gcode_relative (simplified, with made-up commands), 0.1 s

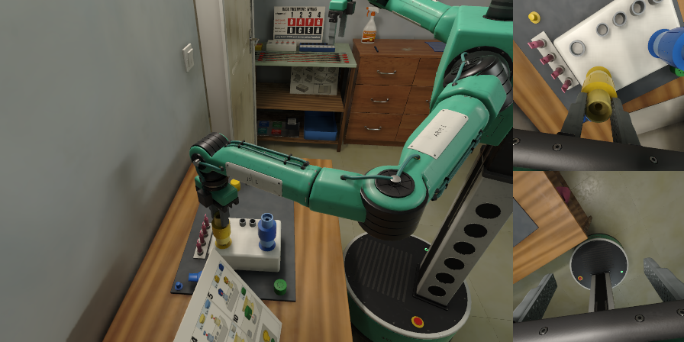R 495 -79 475, 0 0 -100, 0 -100 0, 110. L 553 622 184, 0 0 -100, -96 28 0, 29. Base. Camera 197 1049 764, 39 -68 -62, -88 -48 -2

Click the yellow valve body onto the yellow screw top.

T2 G91 G1 X-0.2 Y-0.2 Z0.3 A-0.1 B-0.1 C0.0 S43.3
